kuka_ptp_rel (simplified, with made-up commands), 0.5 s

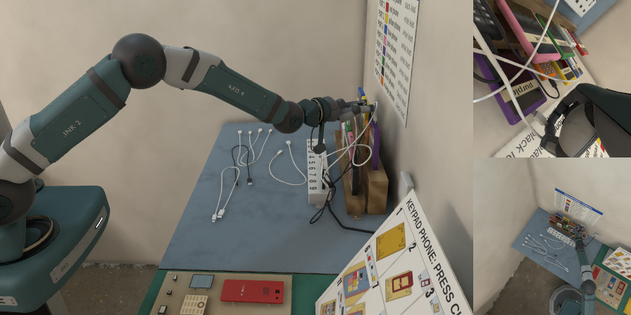R joints -34 53 75 -34 -107, 766 432 250, 99 -2 12, 6 96 -28, 0, tips 17 36 107, 19 49 108, 7 45 63. Torso joints 624. Base. Camera 601 -485 606, -19 87 -46, 98 16 -11

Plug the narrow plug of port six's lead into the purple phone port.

PTP_REL {A1 0.52, A2 0.98, A3 1.38, A4 -8.28, A5 9.38}
SET_thumb({thumb_x 0.7, thumb_y 5.0, thumb_z -4.9})
SET_index({index_x 1.1, index_y -5.0, index_z -5.0})
